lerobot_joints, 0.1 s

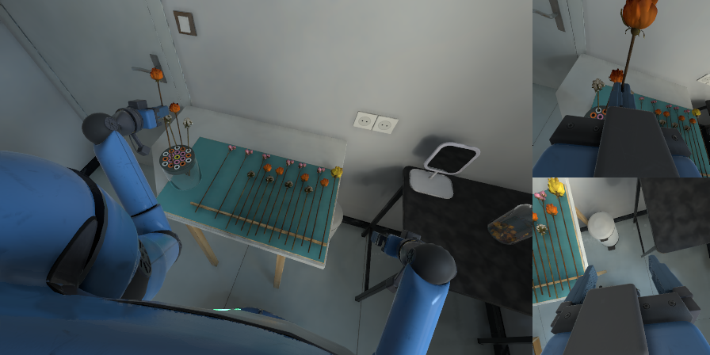R joints 1 -9 134 0 -93 -1, 459 -220 179, 53 0 -85, 0 -100 0, 94. L joints 51 21 113 41 -82 -25, 540 559 356, 90 8 -44, 13 -99 11, 4. Torso joints 737. Base. Head 22 54. Camera 98 27 834, 55 22 -81, 37 -93 0
{"right_j1.pos": 0.8, "right_j2.pos": -9.2, "right_j3.pos": 134.1, "right_j4.pos": 0.2, "right_j5.pos": -92.7, "right_j6.pos": -0.5, "right_grip.pos": 100, "left_j1.pos": 51.5, "left_j2.pos": 21.2, "left_j3.pos": 113.3, "left_j4.pos": 41.4, "left_j5.pos": -82.3, "left_j6.pos": -24.8, "left_grip.pos": 4, "t1.pos": 737.1, "forward.pos": 0.0, "left.pos": 0.0, "turn_left.pos": 0.0, "pan.pos": 21.9, "tilt.pos": 54.0}

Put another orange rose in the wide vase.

{"right_j1.pos": 0.8, "right_j2.pos": -9.2, "right_j3.pos": 134.1, "right_j4.pos": 0.2, "right_j5.pos": -92.7, "right_j6.pos": -0.5, "right_grip.pos": 100, "left_j1.pos": 55.5, "left_j2.pos": 22.3, "left_j3.pos": 107.5, "left_j4.pos": 50.1, "left_j5.pos": -72.8, "left_j6.pos": -30.8, "left_grip.pos": 0, "t1.pos": 737.1, "forward.pos": -0.2, "left.pos": 0.0, "turn_left.pos": 0.0, "pan.pos": 21.9, "tilt.pos": 54.0}
